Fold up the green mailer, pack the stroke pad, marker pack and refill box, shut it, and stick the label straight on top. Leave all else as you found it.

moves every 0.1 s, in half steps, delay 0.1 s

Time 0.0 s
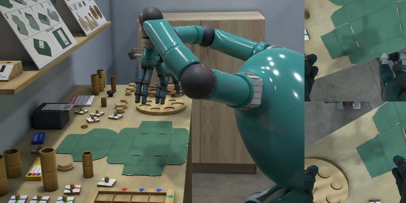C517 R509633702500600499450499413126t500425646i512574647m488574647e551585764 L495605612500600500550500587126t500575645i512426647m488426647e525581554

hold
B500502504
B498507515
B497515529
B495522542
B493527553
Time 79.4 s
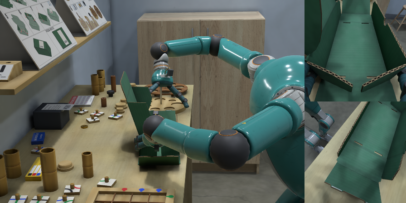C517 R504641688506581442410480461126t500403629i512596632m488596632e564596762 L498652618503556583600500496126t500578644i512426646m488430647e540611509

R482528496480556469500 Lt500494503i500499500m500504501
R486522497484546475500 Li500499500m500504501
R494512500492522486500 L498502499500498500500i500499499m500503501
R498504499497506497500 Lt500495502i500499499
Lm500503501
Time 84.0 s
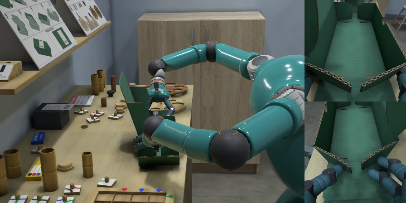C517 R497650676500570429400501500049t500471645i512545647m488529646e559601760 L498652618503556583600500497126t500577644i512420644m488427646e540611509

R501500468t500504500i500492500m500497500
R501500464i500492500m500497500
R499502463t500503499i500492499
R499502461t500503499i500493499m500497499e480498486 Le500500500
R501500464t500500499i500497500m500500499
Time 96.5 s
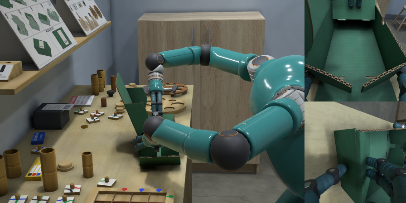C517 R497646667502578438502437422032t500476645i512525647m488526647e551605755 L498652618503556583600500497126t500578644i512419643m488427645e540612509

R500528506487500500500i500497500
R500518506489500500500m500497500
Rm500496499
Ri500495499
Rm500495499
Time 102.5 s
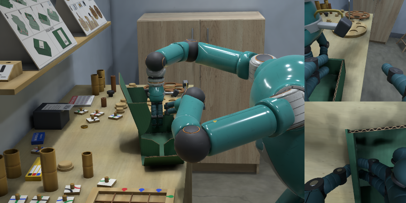C517 R496650668500600498503498400004t500489643i512510644m488511644e532595735 L522637663492544589600500509093t500556646i512445647m488445647e518620537

L498506510
hold
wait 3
L501498498
hold
hold
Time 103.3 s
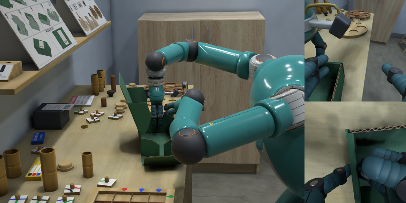C517 R497650668500600498503498400004t500489643i512510644m488511644e533595735 L522637664491544589600500510093t500556646i512445647m488445647e518621538

hold
L507512511504496501500
L509524521508494501500
L508526520506494500500
L503524516
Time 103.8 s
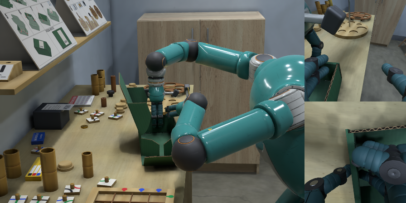C517 R497650668500600498503498400004t500489643i512510644m488511644e533595735 L523641667488541591599500513093t500556646i512445647m488445647e518629541

L501526509
L500526504
L501522503
Rt500522487m500487495
hold
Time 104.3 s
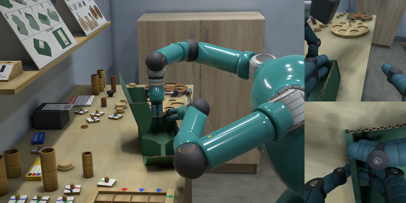C517 R496650668500600498503498400003t500489643i512509644m488510644e533595735 L524643668486539591599503514095t500556646i512444647m488444646e519633542

Li500501500
Rt500517491i500492497m500490497
Rt500506497i500497499m500497499 Lm500502501
Rt500499500i500501500m500501500
Rt500498500i500502500m500502500 Lm500503501
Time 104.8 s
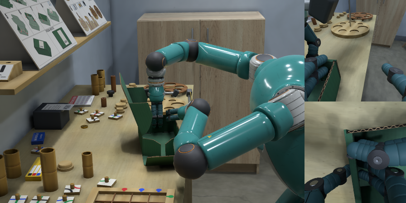C517 R496650668500600498503498400005t500488644i512510644m488511645e533595735 L524643668486539591599504514095t500556646i512444646m488444646e519633542

Rt500497500i500503500m500503500 Li500502500
Rt500497500i500504500m500504500
Rt500486501i500514501m500514501
Rt500481501i500518502m500517502 Lm500504501
Rt500485501i500516501
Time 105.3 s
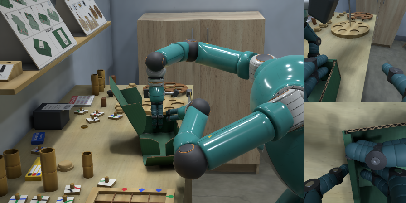C517 R497650668500600498503498400022t500479645i512518645m488519645e532595735 L524644668486539591599504514094t500556646i512444646m488444646e519633542

Ri500510501m500509501
Li500502501
Ri500503501
R497496501 Lm500504501
R497478501i500501500m500501500 Li500503500
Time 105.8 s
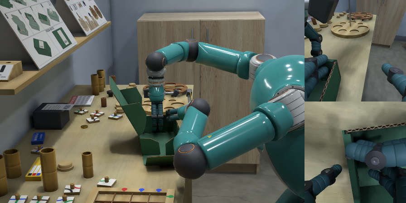C517 R497650668500600498503498400046t500468645i512531647m488531647e532595735 L523643668486539591599504514094t500556646i512444647m488444646e519633542

R499456502 Lm500505501
R499446502 L499516502
R497448503
R493462514500498500500
R488480527500496500500 Li500502501
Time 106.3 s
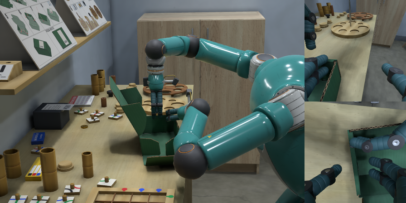C517 R496638668500600498504498400047t500468645i512532646m488531647e533591734 L523643668486539591599504514094t500556646i512445646m488445646e519633542

R485494535501494498500
R484502537501494498500 Lm500505502
R487504523500496500500
hold
hold
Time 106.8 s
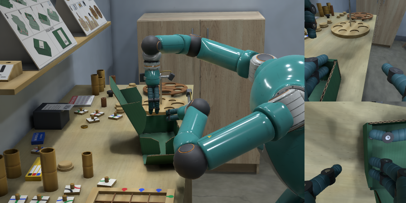C517 R493637675500600498508498400047t500468645i512532646m488531647e535590737 L523643668486539591599504514094t500556646i512445647m488445647e519633542

R500502500 Lm500505501
R500510500e502494501 Li500502500
R499518502e501502503
R499520502e498506499
R499524502
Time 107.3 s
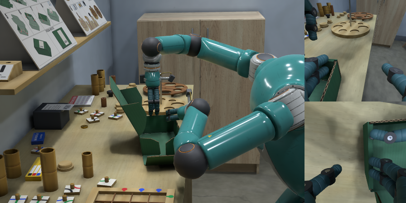C517 R493638675500600498508498400046t500468645i512530646m488531646e536590738 L523643668486539591599504514094t500556646i512445647m488445647e519633542

R499532502
R499538504m500502501 Li500502500
Ri500503502m500503502
Ri500504503m500504502
Ri500505504m500505503
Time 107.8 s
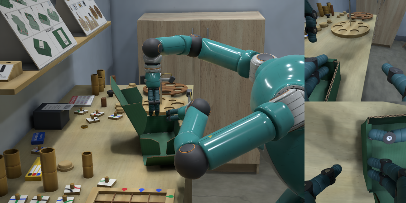C517 R493639675499600495508495400044t500468645i512529644m488529645e536591739 L524644668486539591599504514094t500556646i512444647m488445647e519633542

Li500503500
Ri500506504m500506503 Lm500505500
Ri500506504m500506503
Ri500507504m500507503
R498520506
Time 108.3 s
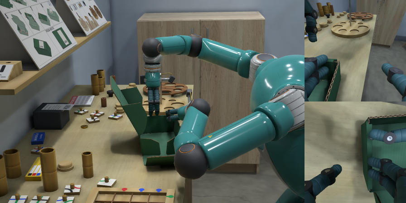C517 R493639675499600495508495400045t500468645i512530645m488530645e536591739 L524644668486539591599504514094t500556646i512444646m488445646e519633542

R498504506509498499500i500507504m500507503 L499512504
R499490504507496498500m500506503 L499498502496498492500
R499480502504496500500i500505502 L502482501495496492500i500503500
R500482500i500501500m500499499 L503468493494498493500i500502500e489458502
R501490498i500497498m500496498 L504464482i500499500m500498500e493450485
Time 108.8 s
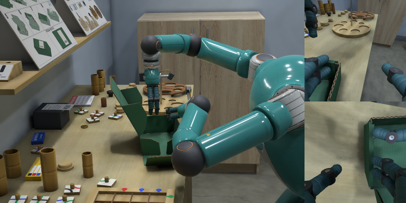C517 R493636676501600497510497401052t500468645i512536649m488537649e536590738 L524641668485542590599501516091t500556646i512447646m488449647e518632543

Ri500496498m500495498 L503476486m500496500e499468487
Li500498500e500490496
Ri500498499
Li500499500
R500502500 L500502500
R500512500 L499514508503500499500
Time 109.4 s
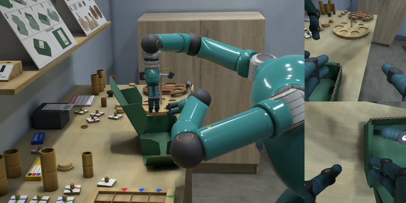C517 R493635676500600498510498401047t500468645i512532647m488532647e536589737 L524637666486543589599500516093t500556646i512446646m488445647e517625542

R502522501 L499526515506500500500
R500522500 L499528515
R500520500 L498524512
R500522500 L499522508
R500528500 L499524504
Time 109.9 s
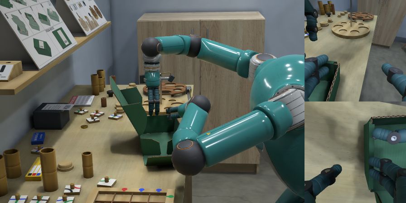C517 R493638675499600497510497401045t500468645i512529646m488530646e536591738 L524643669485541590599500516094t500556646i512445646m488444647e519632544

R499534502i500503501m500503501 L499520504
R500540504i500505502m500505502
R500540504
Ri500507504m500507503 Lm500502501
Ri500508504m500508503
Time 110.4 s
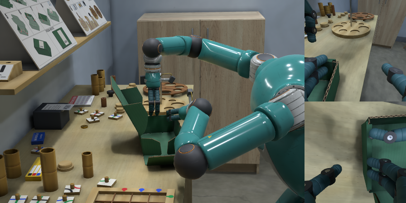C517 R493639675499600495510495401043t500468645i512528644m488528644e536592739 L524644669484539591599503516095t500556646i512444646m488443646e519634544

Ri500509504m500509503 Lm500503501
Ri500510505m500510504 Li500502501
Ri500511505m500510504 Lm500504501
Ri500511505m500511504
Ri500512505m500511504
